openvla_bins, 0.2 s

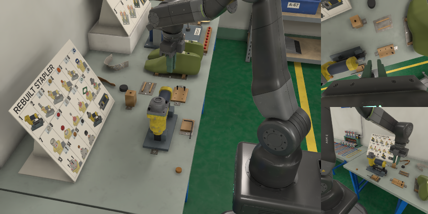R 39 -146 1312, -1 78 62, 42 -56 71, 16. Base. Camera 1673, 1 -78 -62

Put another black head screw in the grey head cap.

137 131 163 127 149 145 36 128 128 128
